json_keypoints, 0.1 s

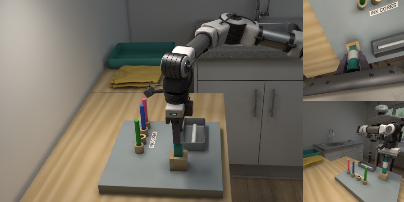R 632 454 141, 0 0 -100, 23 -97 0, 30. Base. Camera 282 1298 727, 40 -79 -45, -90 -42 -6
{"arm": {"points": [631.2, 453.7, 260.7, 625.9, 478.1, 140.6, 637.3, 429.3, 140.7]}, "base": [0.0, 0.0, 0.000]}

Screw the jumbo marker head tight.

{"arm": {"points": [630.7, 454.3, 260.7, 633.8, 464.3, 140.6, 628.4, 443.8, 140.7]}, "base": [-0.1, -0.1, 0.000]}
